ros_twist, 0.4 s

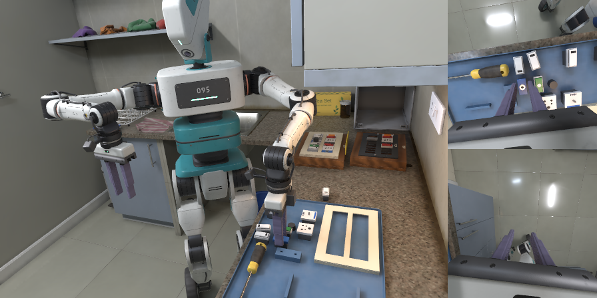R 420 -301 174, 0 0 -100, -61 -79 0, 46. L 596 147 39, -1 0 -100, -86 50 1, 31. Base. Camera 1340 -58 666, -92 8 -39, 14 98 -11

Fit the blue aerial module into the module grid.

right_twist: {linear: {x: 0.000, y: 0.000, z: 0.000}, angular: {x: 0.00, y: 0.00, z: 0.00}}
right_gripper: {position: 0.046}
left_twist: {linear: {x: 0.000, y: 0.000, z: 0.000}, angular: {x: 0.00, y: 0.00, z: 0.00}}
left_gripper: {position: 0.000}
cmd_vel: {linear: {x: 0.000, y: 0.000}, angular: {z: 0.000}}
